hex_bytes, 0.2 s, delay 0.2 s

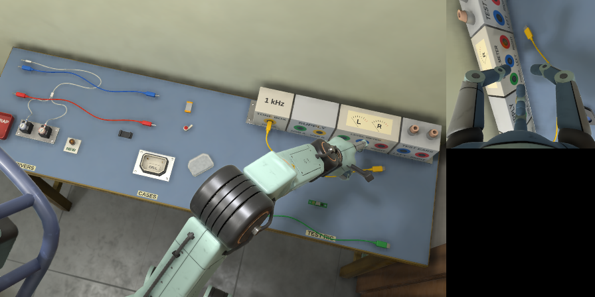R 335 1217 412, 52 79 32, -73 61 -32, 39, tips 0 -27 147, 24 14 147, -24 14 147. Base. Camera 1323, 1 94 33, 100 -1 0

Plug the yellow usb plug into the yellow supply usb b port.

89081B9968B29088ADB90800800800800800800800800800800800800
